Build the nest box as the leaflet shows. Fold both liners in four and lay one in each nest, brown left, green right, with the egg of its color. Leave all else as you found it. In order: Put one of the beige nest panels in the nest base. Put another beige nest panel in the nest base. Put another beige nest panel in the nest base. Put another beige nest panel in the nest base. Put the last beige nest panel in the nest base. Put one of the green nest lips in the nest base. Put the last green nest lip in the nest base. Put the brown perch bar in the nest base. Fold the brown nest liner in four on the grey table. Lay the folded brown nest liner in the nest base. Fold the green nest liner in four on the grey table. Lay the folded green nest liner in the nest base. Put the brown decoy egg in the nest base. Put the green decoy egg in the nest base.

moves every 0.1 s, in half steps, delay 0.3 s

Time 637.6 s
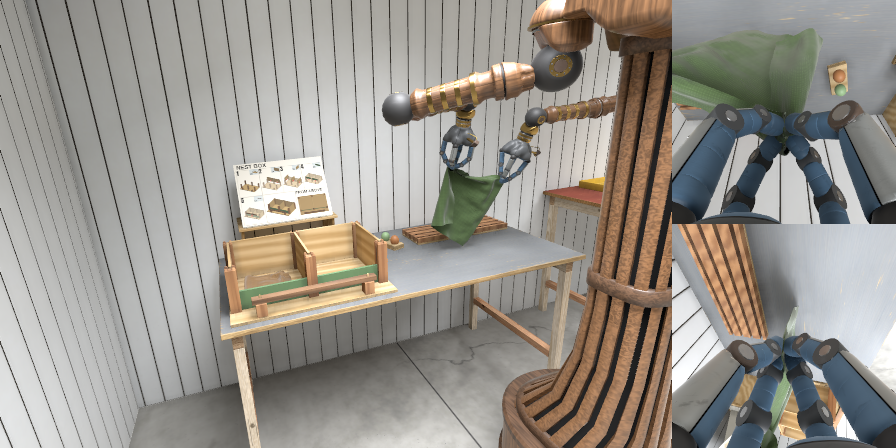C517 R682588670466592519450500414001t500490681i511501680m503511684r490498684e810512663 L623570658490595530450521416008t500514673i512500672m499487673r487501673e550506569

R512460528514502481500i452499459 L506510508
R509466522511500485500 L504506505503500501500
R508478514507500491500 L503500503
R505488507505500496500 L503498501502500499500
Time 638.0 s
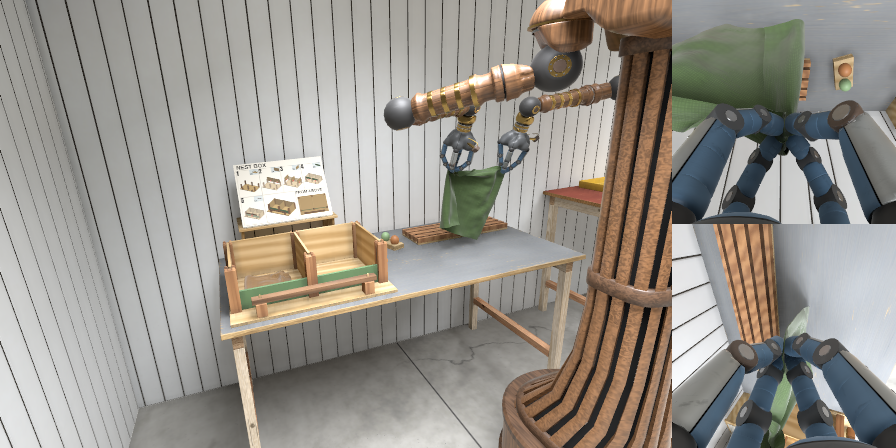C517 R686578678482594530450518415001t500490681i511501680m503511684r490498684e802499668 L624574662489593534451525416008t500514673i512500672m499487673r487501673e552509571

L504498498
hold
hold
hold
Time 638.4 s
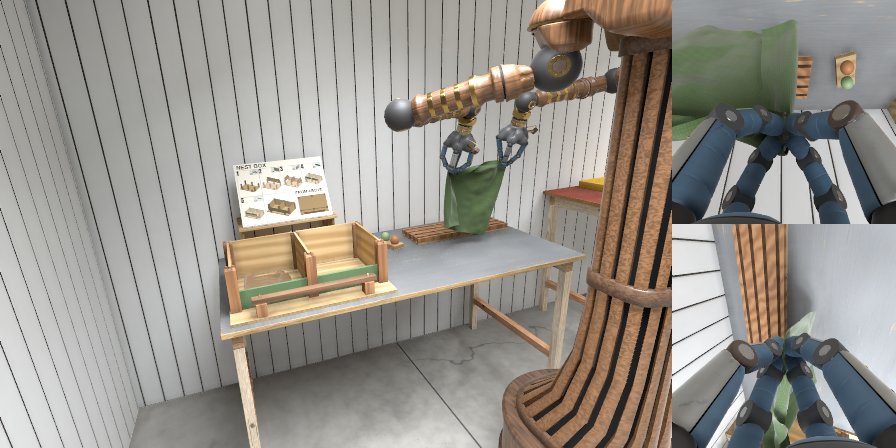C517 R688573682489593536452526417001t500490681i511501680m503511684r490498684e798492670 L624575663489593536451526417008t500514673i512500672m499487673r487501673e552510571

hold
hold
hold
hold
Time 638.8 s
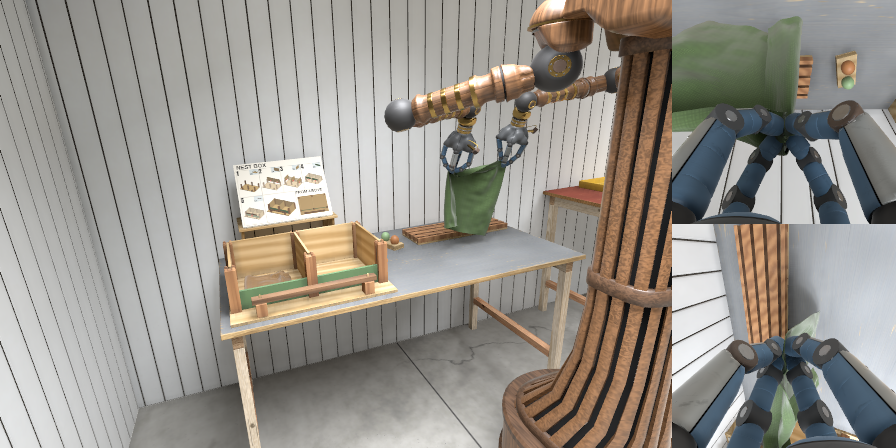C517 R688573682489593536452527417001t500490681i511501680m503511684r490498684e798492670 L624575663489593536451526417008t500514673i512500672m499487673r487501673e552510571

hold
hold
hold
hold
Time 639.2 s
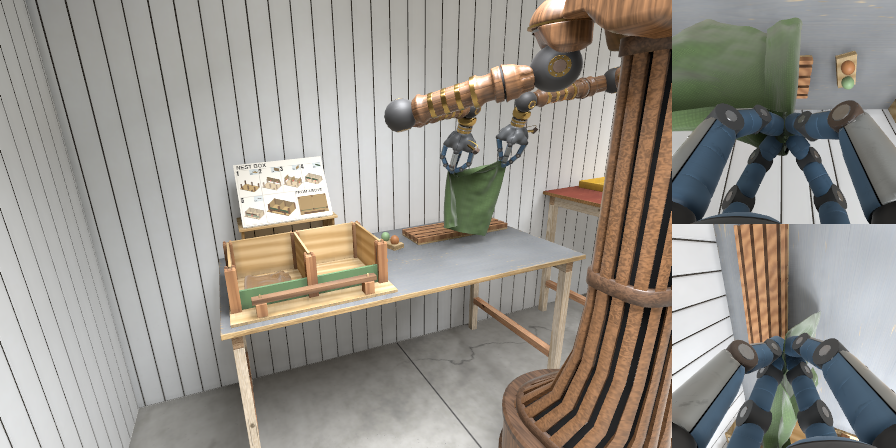C517 R688573682489593536452527417001t500490681i511501680m503511684r490498684e798492670 L624575663489593536451526417008t500514673i512500672m499487673r487501673e552510571

hold
hold
hold
hold
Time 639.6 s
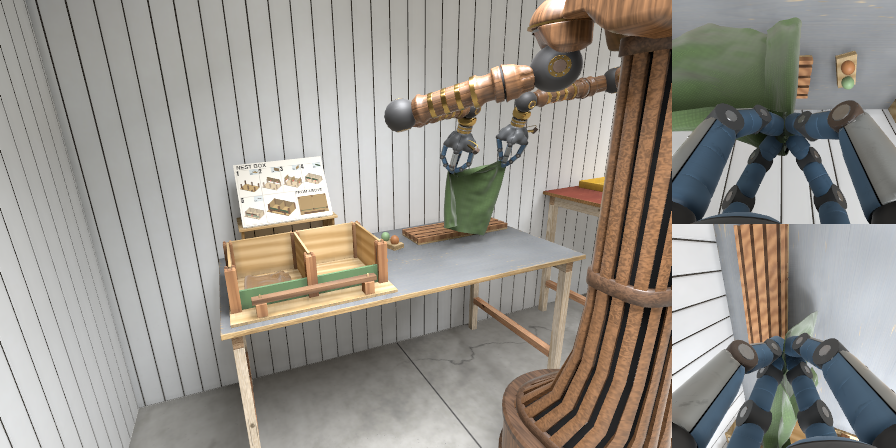C517 R688573682489593536452527417001t500490681i511501680m503511684r490498684e798492670 L624575663489593536451526417008t500514673i512500672m499487673r487501673e552510571

hold
hold
hold
hold
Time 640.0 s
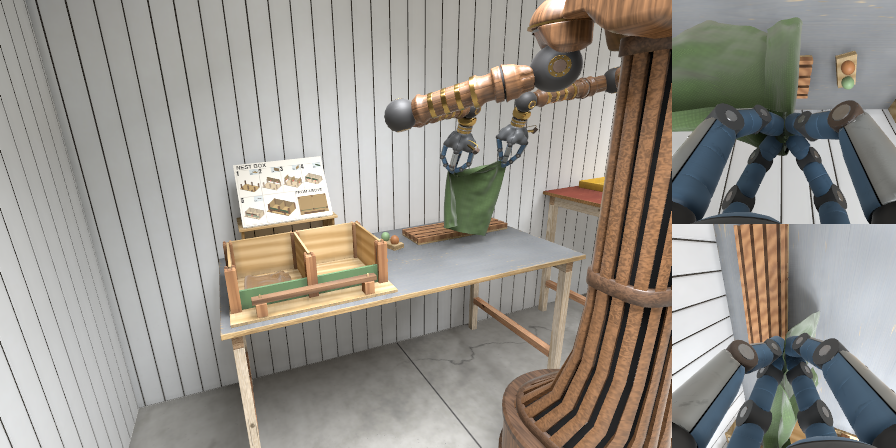C517 R688573682489593536452527417001t500490681i511501680m503511684r490498684e798492670 L624575663489593536451526417008t500514673i512500672m499487673r487501673e552510571

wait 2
L501500497
L501504497499504498500
R501494497499500498500 L503512497500512496500
R500490496497500499500 L502520495501518493500
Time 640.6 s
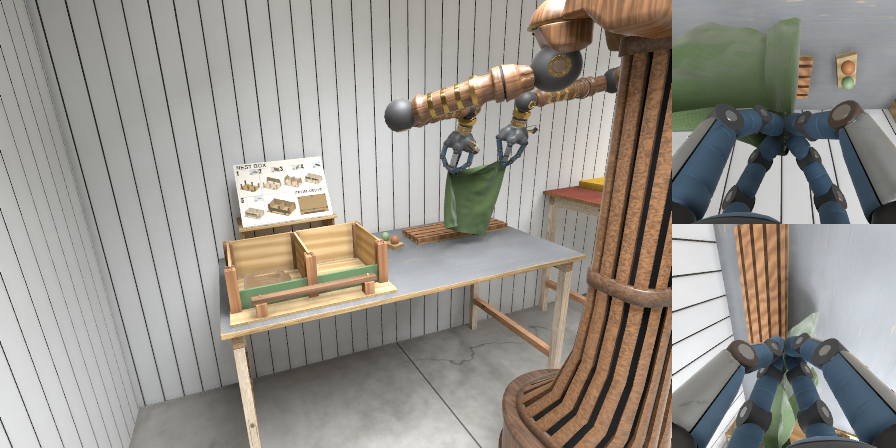C517 R688573682489593536452527417001t500490681i511501680m503511684r490498684e798492670 L624575663489593536451526417008t500514673i512500672m499487673r487501673e552510571

R500486494497500499500 L501526493502524490500e488516462
R497484493496500500500 L502532490501530487500e486512456
R494478492493500499500 L502534490501532487500
R493476490492500497500 L503534492503532486500
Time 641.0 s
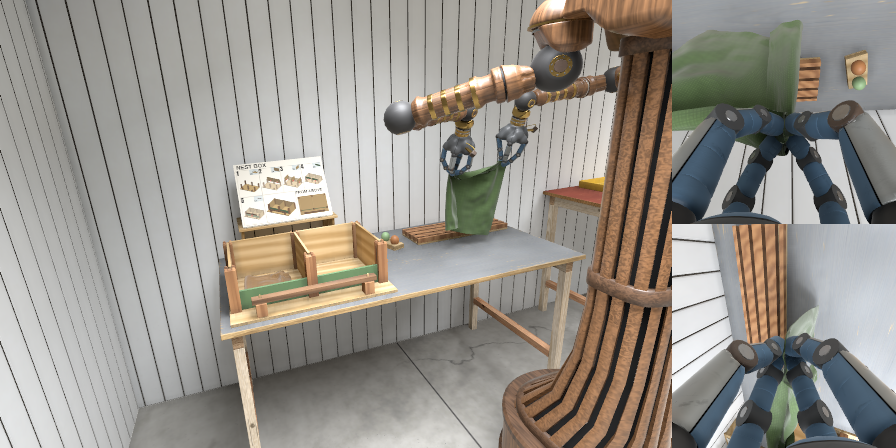C517 R688572682490593535452526416001t500490681i511501680m503511684r490498684e798492670 L625578663496593537444528422008t500514673i512500672m499487673r487501673e551512567

R493474490492500497500 L506534493503532486500
R491472489492500497500 L506534493505530487500
R490470487490500498500 L508532494508530488500
R487470486490500498500 L510530493510532487500
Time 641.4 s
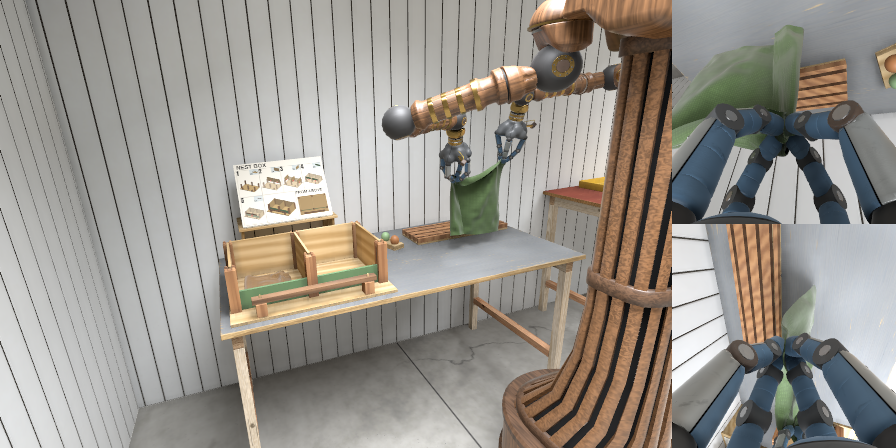C517 R686568680491595530452522415001t500490681i511501680m503511684r490498684e796489671 L626586662514592536430535438008t500514674i512500672m499487673r487501673e549516558

R488474488490500498500 L510532493510532487500
R486476487490500498500 L511530495510530487500
R483476485492500497500 L514530496512530486500
R481478486492500497500e470486506 L514528496512530488500e508526488
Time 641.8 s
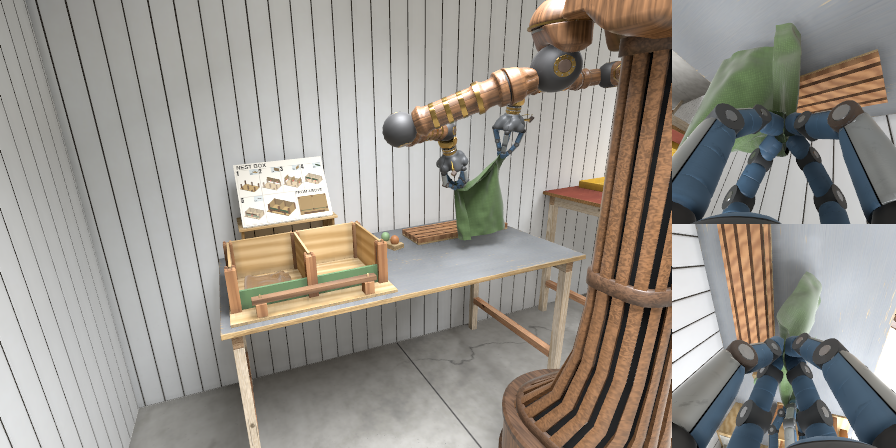C517 R684561677493597523452517414001t500490681i511501680m503511684r490498684e793487672 L628594661532588536421545458008t500514674i512500672m499487673r487501673e548521550

R481480486490500498500 L514526496515528489500e510530487
R480480484490500498500 L518526497517526489500e513538486
R480480484493500499500 L518526497519526488500e517544489
R479482485493500499500 L518524497519528488500
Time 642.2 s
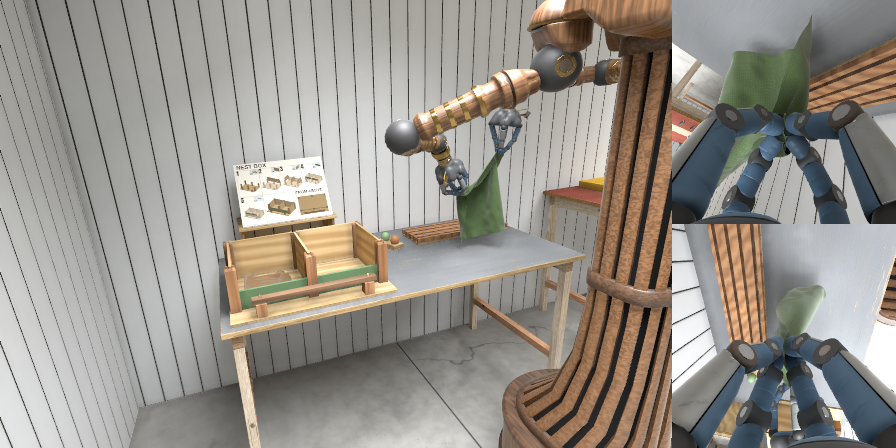C517 R679557674495598517453513413001t500490681i511501680m503511684r490498684e787484673 L631600660547581534419556480008t500514674i512501672m499487673r488502673e549526545

R479486485492500497500 L519524499519528488500
R476486484490500498500 L521524498519526488500
R476488484491500499500 L521522498521524489500
R476490484493500499500 L522520500524524490500
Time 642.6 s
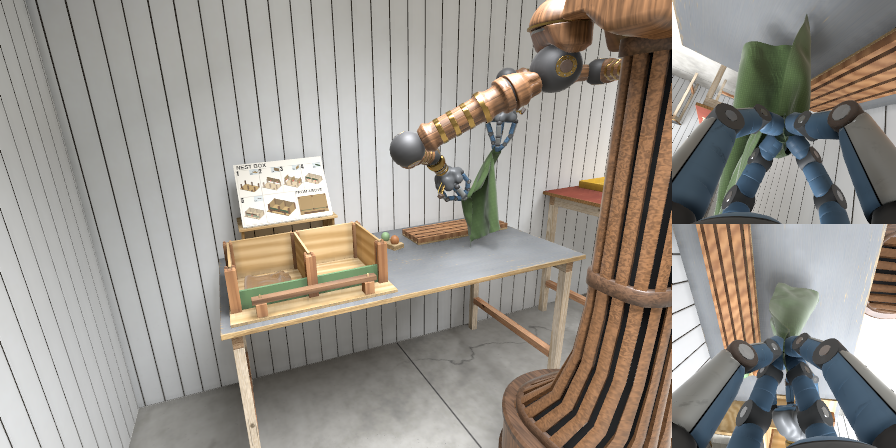C517 R674553671497599511453508412001t500490681i511501680m503510684r490497684e781483674 L635606660562571533423564505008t500515674i512501672m499487673r488502673e552535541

R479490485493500499500 L523518499524522490500
R481492486493500499500e470498502 L523518499523522488500
R485494489495500498500 L522518500525520487500
R487494490496500500500 L523518499524520490500
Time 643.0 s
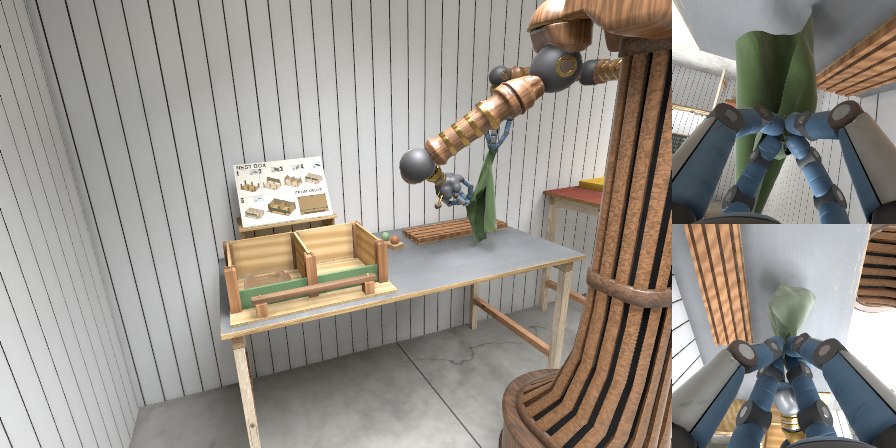C517 R668551668499600505453504412001t500490681i511501680m503510684r490497684e774483674 L639610660574560531432568529008t500515674i512501672m499487673r488502672e559548539

R490496491 L522516500520518491500
R496494495498500501500 L518512501517514493500e523528518
R498496496 L513508499511510495500
L506502498506506498500
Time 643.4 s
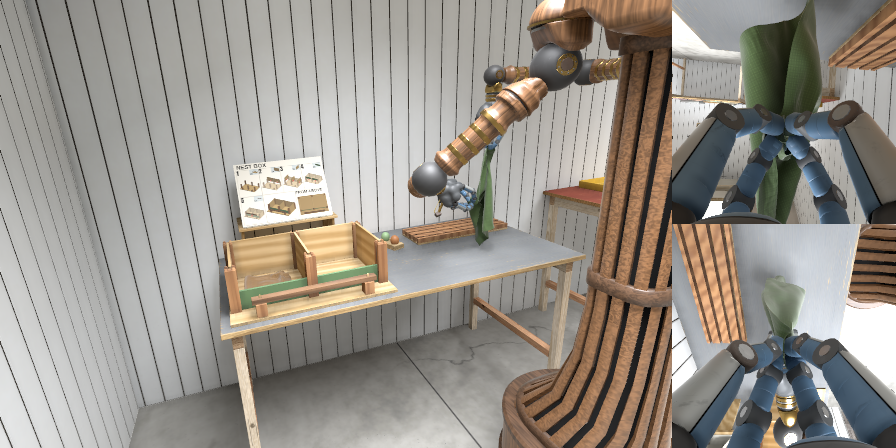C517 R664550666500600501453501412001t500490681i511501680m503511684r490497684e769483675 L644614660583548529445566551008t500515674i512501672m499487673r488502672e569559538

hold
hold
hold
hold
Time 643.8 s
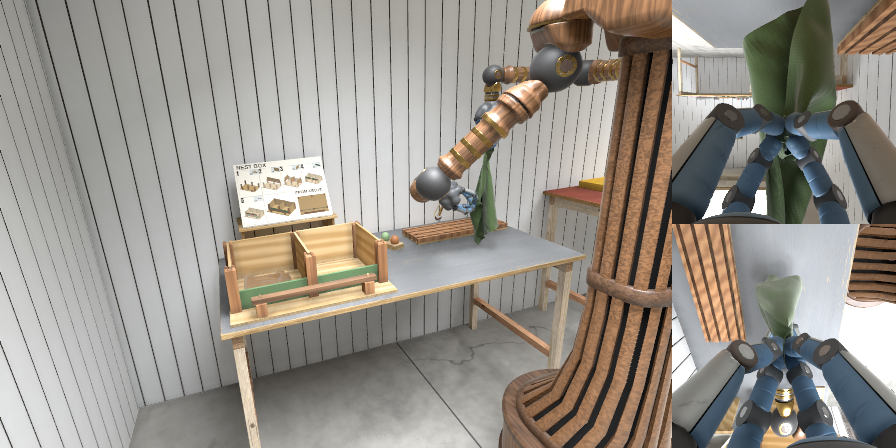C517 R663550665500600500453500412001t500490681i511501680m503511684r490498684e767483675 L646615660587542526451564559008t500515674i512501672m499487673r488502672e572563540

L504500498t500482488i473499480m501528480r527498480
Lt500494495i488499491m501513491r512498491
Lt500511503i510499503m501490503r489498503
Lt500519505i522499506m501479506r478498506
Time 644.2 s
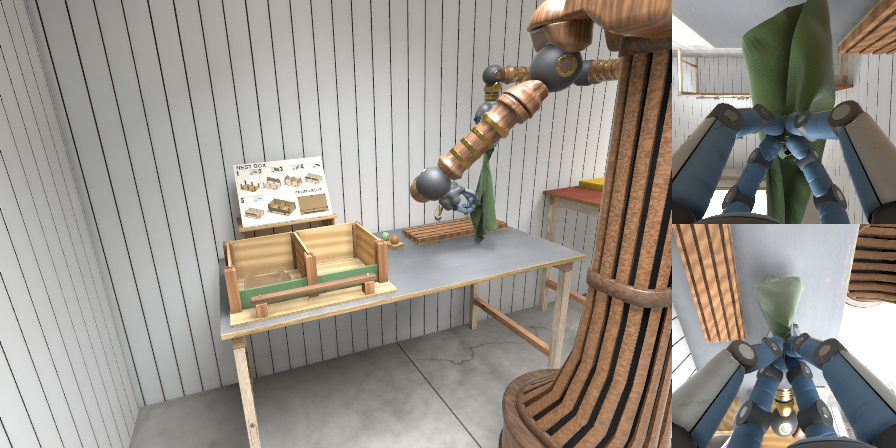C517 R663550665500600500453500412001t500490681i511501680m503511684r490498684e767483675 L646615660587542526451564558008t500515674i512501672m499487673r488502672e572563540

Lt500520505i524499507m501477507r476498507
Lt500511502i516500504r484500504
Li505500501m500495501r495500501
Lt500499500
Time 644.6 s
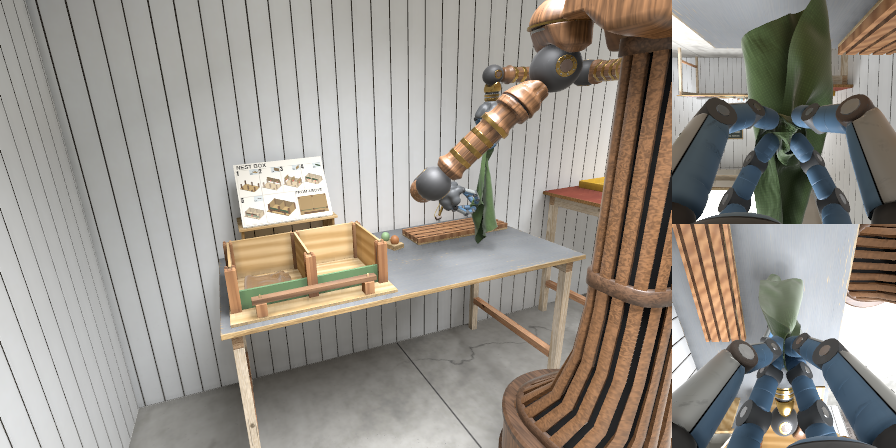C517 R663550665500600500453500412001t500490681i511501680m503511684r490497684e767483675 L646616660587543526451564558036t500529678i526500676m500474677r474500676e572563540

Li499500500
hold
hold
hold
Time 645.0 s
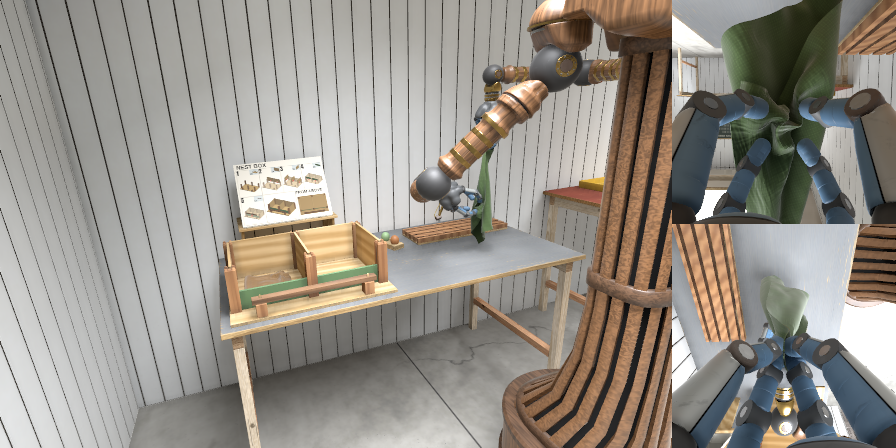C517 R663550665500600500453500412001t500490681i511501680m503511684r490497684e767483675 L646616660587543526451564559051t500535679i535500679m500465679r465500679e572563540

hold
hold
hold
hold
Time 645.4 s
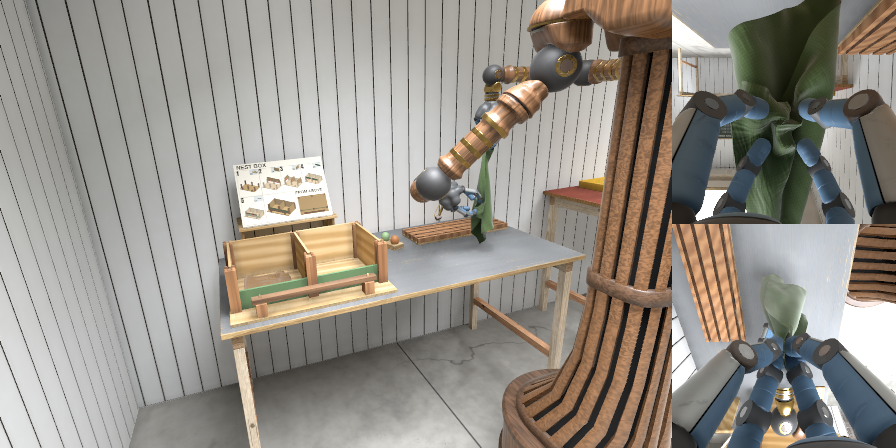C517 R663550665500600500453500412001t500490681i511501680m503511684r490497684e767483675 L646616660587543526451564559051t500535679i535500679m500465679r465500679e572563540

hold
hold
L504498500
hold
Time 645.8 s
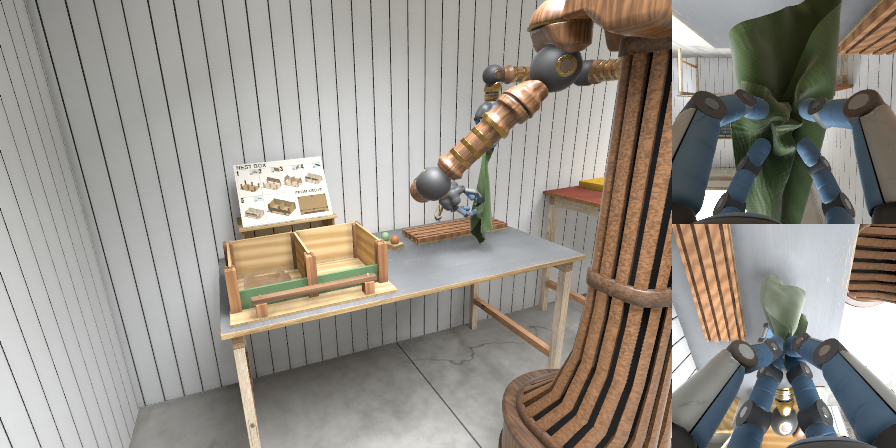C517 R663550665500600500453500412001t500490681i511501680m503511684r490497684e767483675 L646616660587543526451564559051t500535679i535500679m500465679r465500679e572563540

hold
hold
hold
L501498497
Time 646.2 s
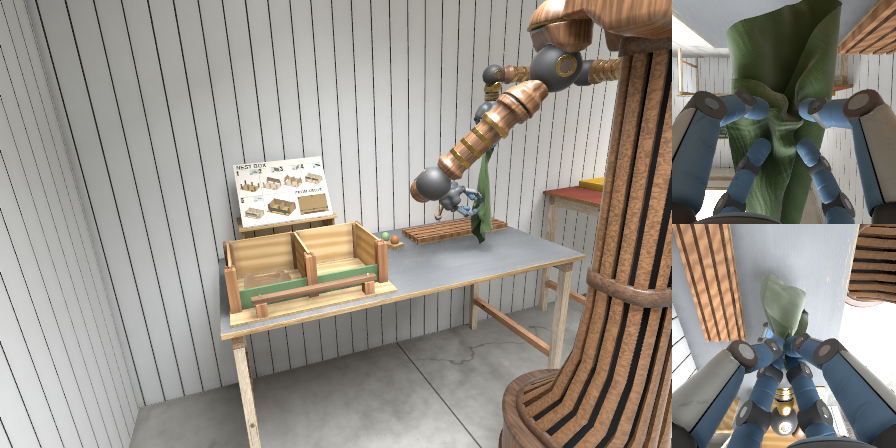C517 R663550665500600500453500412001t500490681i511501680m503511684r490497684e767483675 L646616660587543526451564559051t500535679i535500679m500465679r465500679e572563540

L498498496
L494498496
L489498494
L484498494
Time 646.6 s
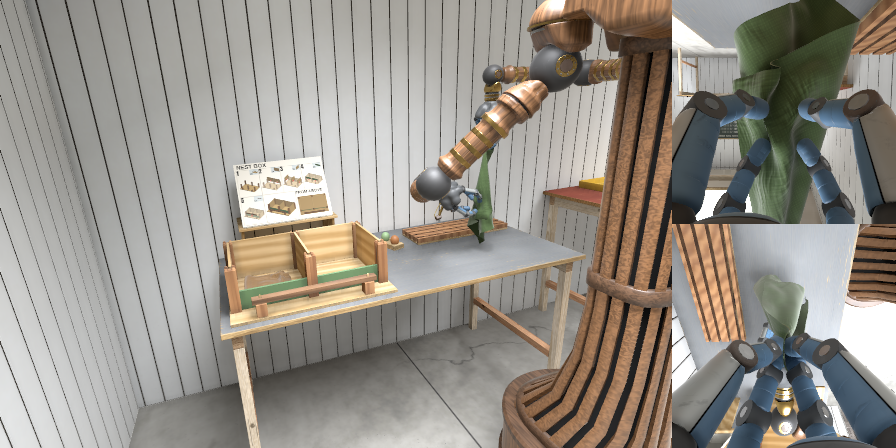C517 R663550665500600500453500412001t500490681i511501680m503511684r490497684e767483675 L646616660587543526451564559051t500535679i535500679m500465679r465500679e572563540

L482498493
L479498491
L478498490e493492499
L476500490e493492499
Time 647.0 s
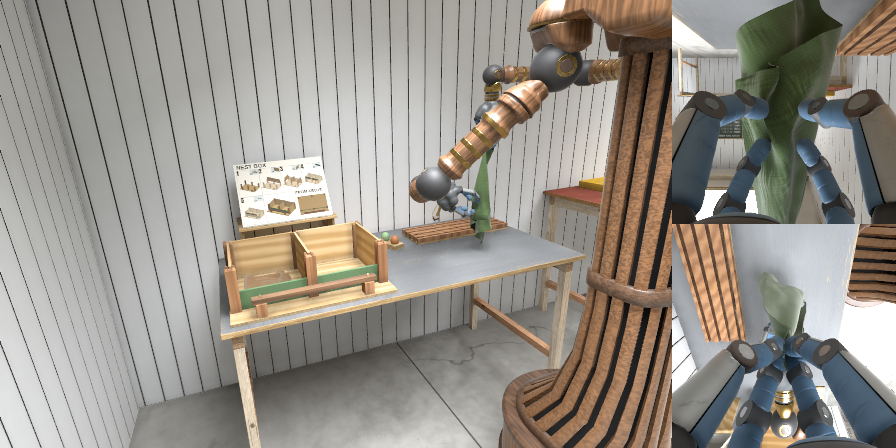C517 R663550665500600500453500412001t500490681i511501680m503511684r490497684e767483675 L643616659587543526451564559051t500535679i535500679m500465679r465500679e572563539

L474502489e495496498
L471502488e497496497
L468504485e496496495
L465506484e496496495
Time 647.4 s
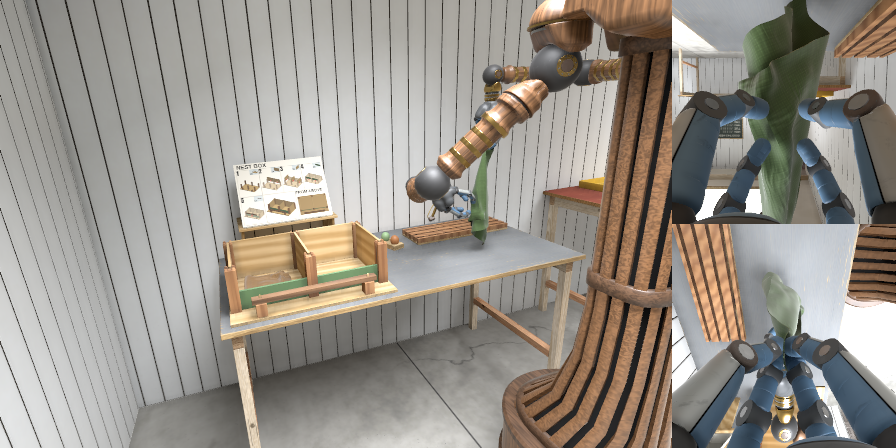C517 R663550665500600500453500412001t500490681i511501680m503511684r490497684e767483675 L637616657587543526451564558051t500535679i535500679m500465679r465500679e571562537

L463506485e497496497
L463506485e496494500
R504498498 L464508487e496494500
L464508487e496494500
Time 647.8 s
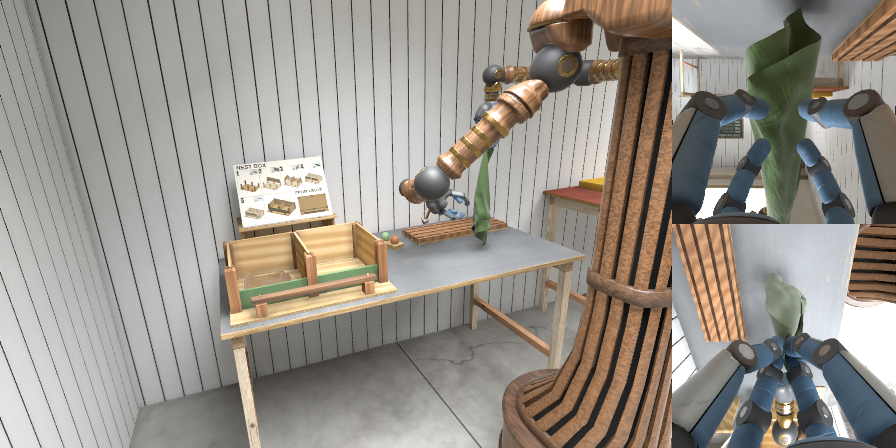C517 R663550665500600500453500412001t500490681i511501680m503511684r490497684e767483675 L629617654587542526451564559051t500535679i535500679m500465679r465500679e570561534

L466506486e496494500
L470504486
L478502490
L489502494
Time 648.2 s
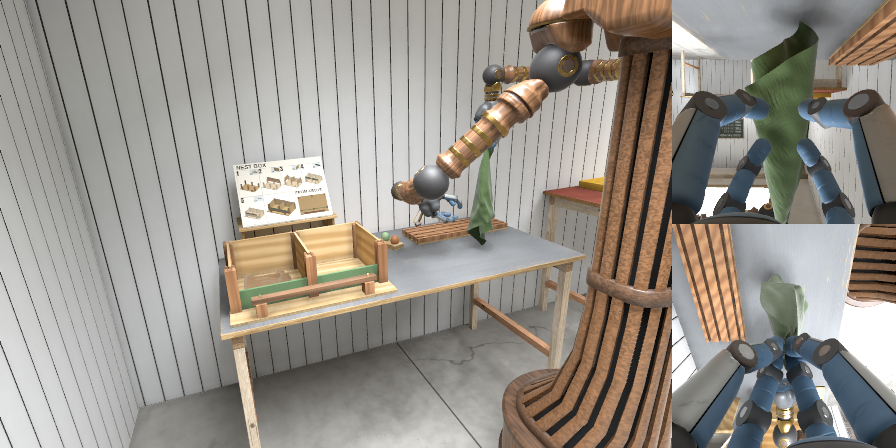C517 R663550665500600500453500412001t500490681i511501680m503511684r490497684e768483675 L621619652587542527451564559051t500535679i535500679m500465679r465500679e569560533

L496500495
hold
hold
hold
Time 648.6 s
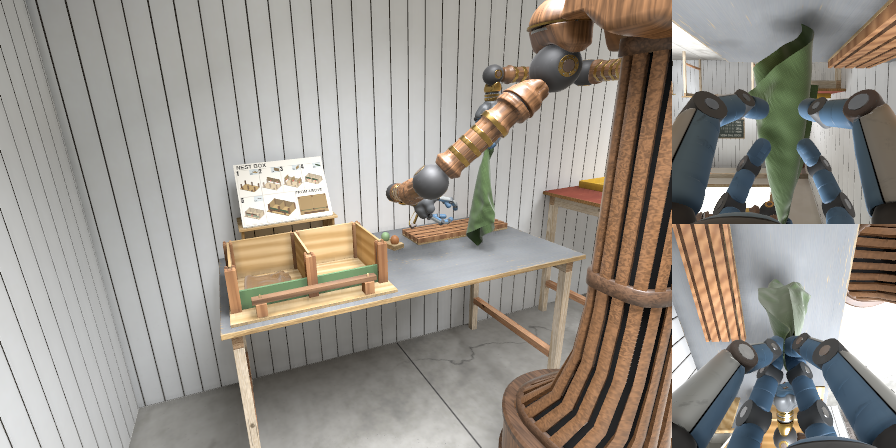C517 R663550665500600500453500412001t500490681i511501680m503511684r490497684e768483675 L616620650587542526451564559051t500535679i535500679m500465679r465500679e568560532

hold
hold
hold
hold
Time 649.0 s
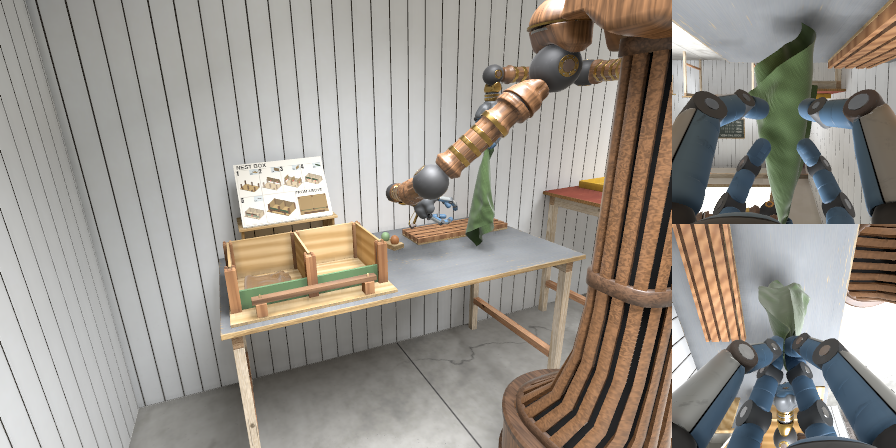C517 R663550665500600500453500412001t500490681i511501680m503511684r490497684e768483675 L616620650587543526451564559051t500535679i535500679m500465679r465500679e568560532

hold
hold
hold
hold
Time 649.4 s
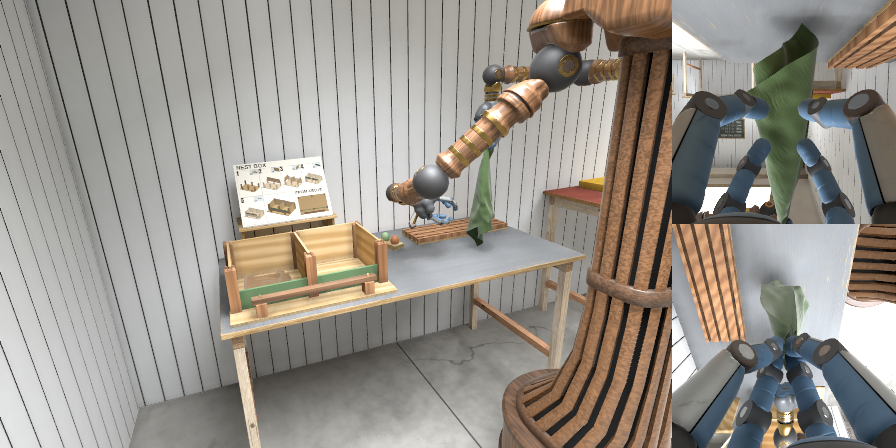C517 R663550665500600500453500412001t500490681i511501680m503511684r490497684e768483675 L616620650587543526451564559051t500535679i535500679m500465679r465500679e568560532

hold
hold
hold
hold
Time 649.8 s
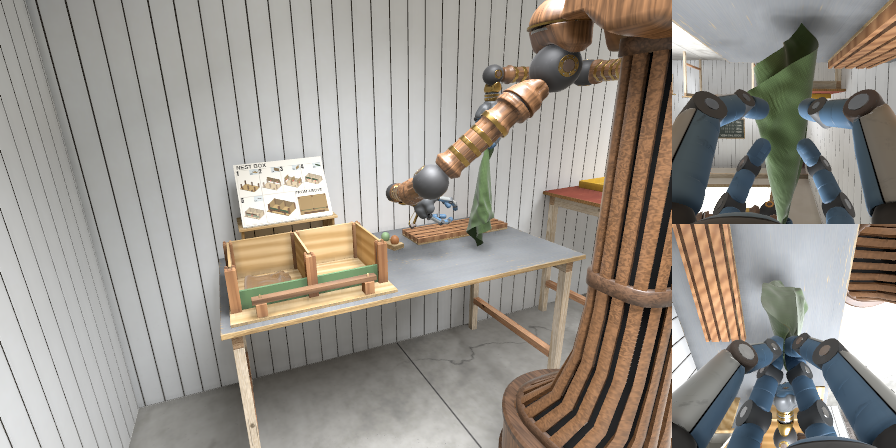C517 R663550665500600500453500412001t500490681i511501680m503511684r490497684e768483675 L616620650587543526451564559051t500535679i535500679m500465679r465500679e568560532

hold
hold
hold
hold
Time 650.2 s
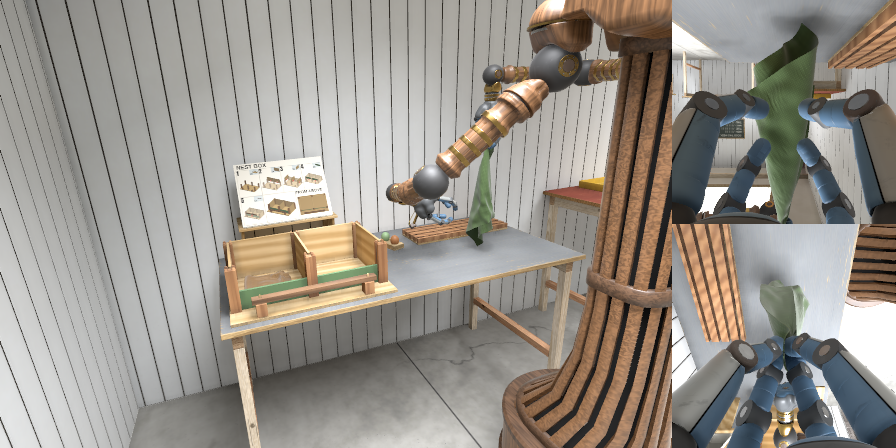C517 R663550665500600500453500412001t500490681i511501680m503511684r490497684e768483675 L616620650587543526451564559051t500535679i535500679m500465679r465500679e568560532

R503498497500504500500
R505498496500510500500
R505496496500516500500
R504496494500522500500e496492500
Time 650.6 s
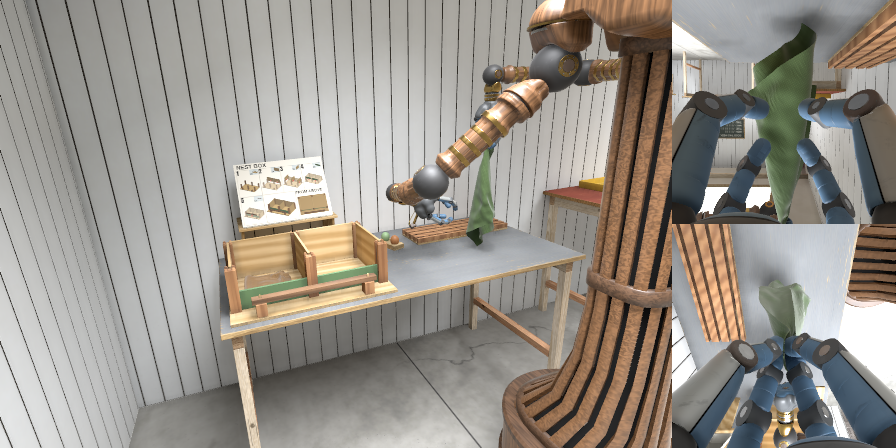C517 R663550665500600500452500412001t500490681i511501680m503511684r490497684e768483675 L616620650587543526451564559051t500535679i535500679m500465679r465500679e568560532

R504496494500526500500
R504496494500528500500
R505496491500528500500
R505496491500528500500
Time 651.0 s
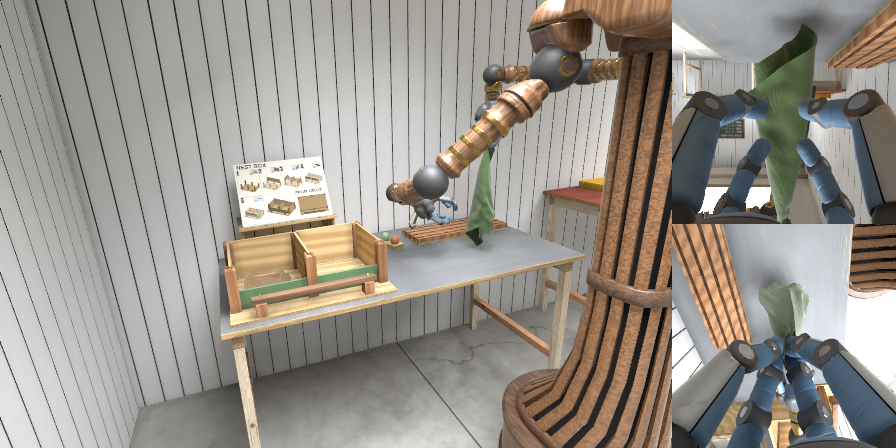C517 R664550665500600501440501420001t500490681i511501680m503511684r490498684e768482675 L616620650587543526451564559051t500535679i535500679m500465679r465500679e568560532

R504496494498528501500
R504498494498528501500
R504498494500528500500
R504496494500528500500e496492500
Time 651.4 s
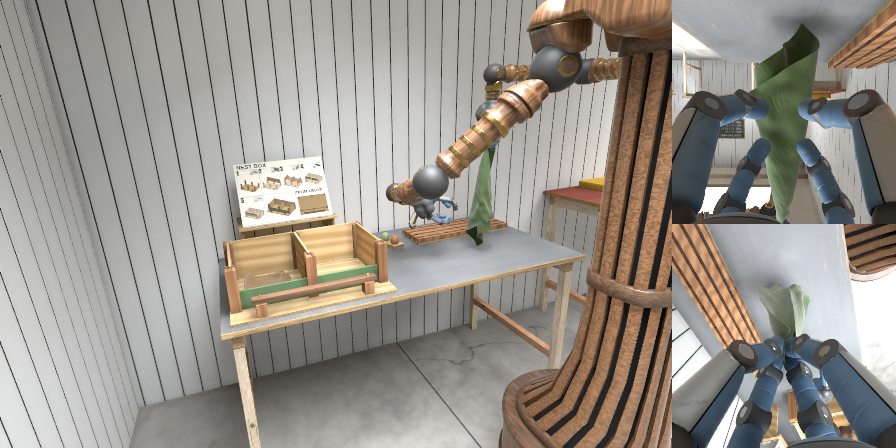C517 R664549663500600500423500436001t500490681i510501680m503511684r490498684e768482675 L616620650587543526451564559051t500535679i535500679m500465679r465500679e568560532

R506496493500528500500
R506496493500528500500
R504496494500528500500
R504496494500528500500
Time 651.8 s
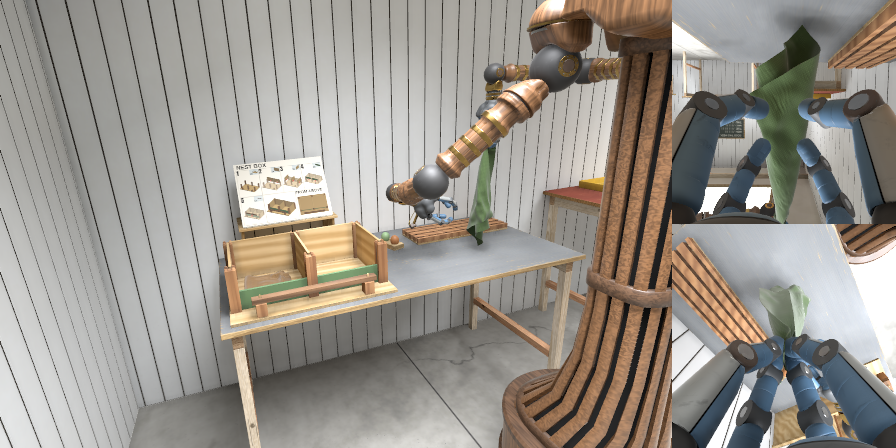C517 R664549662500600500412500452001t500490681i510501680m503511684r490498684e768481675 L616620650587543526451564559051t500535679i535500679m500465679r465500679e568560532

R504496494500528500500
R506496493501528502500
R506496493501528502500
R506496493500528500500e496496500
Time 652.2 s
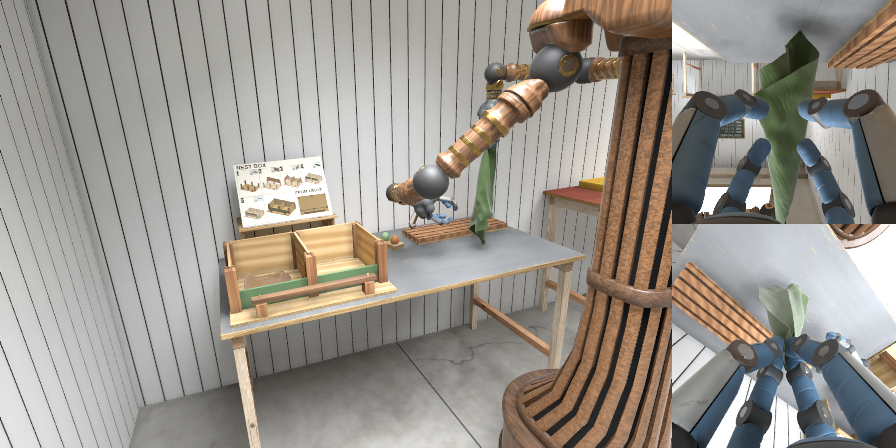C517 R664548661501600500403500474001t500490681i510501680m503511684r490498684e768481675 L616620650587543526451564559051t500535679i535500679m500465679r465500679e568560532

R504496494500528500500e496494500
R504496494500528500500
R504496494500528500500
R504496494500528500500 L502498499
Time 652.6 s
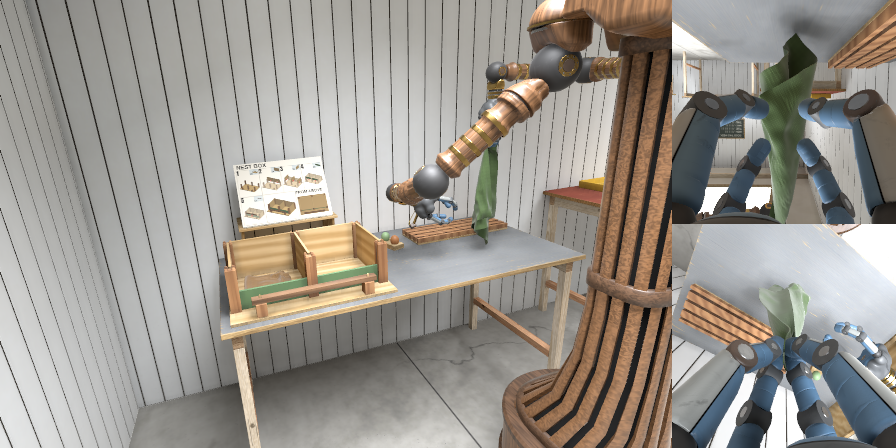C517 R665548660500600500400500493001t500490681i510501680m503511684r490498684e768480675 L616620650587543526451564559051t500535679i535500679m500465679r465500679e568560532

R506496493500528500500
R506496493500528500500e500494500
R506496493500528500500
R505496491500528500500
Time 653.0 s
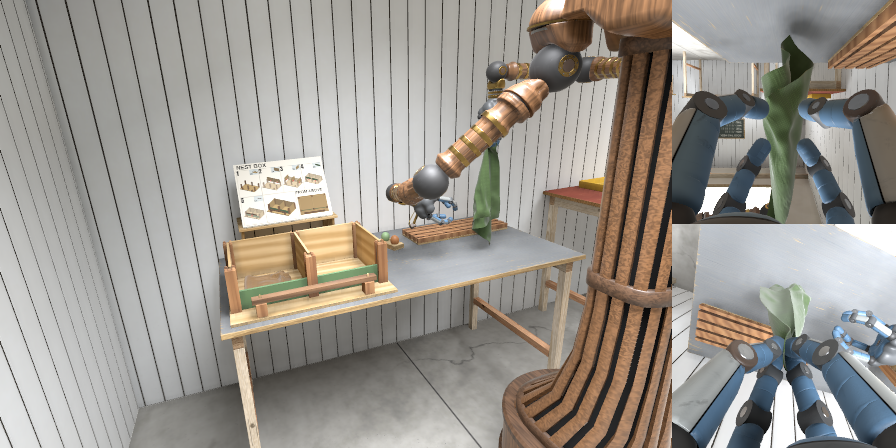C517 R665547659500600500401500514001t500490681i510502680m503511684r490498684e768480675 L616620650587543526451564559051t500535679i535500679m500465679r465500679e568560532

R504498494500528500500
R504498494500524500500
R504496494500520500500
R505496496500512500500
